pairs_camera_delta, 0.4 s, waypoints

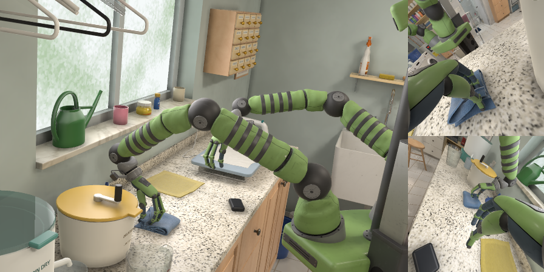R 52 113 1849, -14 96 26, -72 8 -69, 36, tips 15 15 147, 23 67 143, 6 67 144. L -203 295 1656, -2 97 26, -95 -10 30, 27, tips 15 -18 147, 23 -60 144, 6 -61 144. Camera 792, 11 -95 -28

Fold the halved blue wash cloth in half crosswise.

R: position x=+0 y=+0 z=+0 thumb thumb_x=+0 thumb_y=+0 thumb_z=+0 index index_x=+0 index_y=+0 index_z=+0 middle middle_x=+0 middle_y=+0 middle_z=+0 | L: position x=+4 y=+1 z=-1 rotation rx=+0.1 ry=-0.1 rz=+0.2 grip=-6 thumb thumb_x=-1 thumb_y=-1 thumb_z=+0 index index_x=+0 index_y=+2 index_z=+0 middle middle_x=+0 middle_y=+8 middle_z=+0
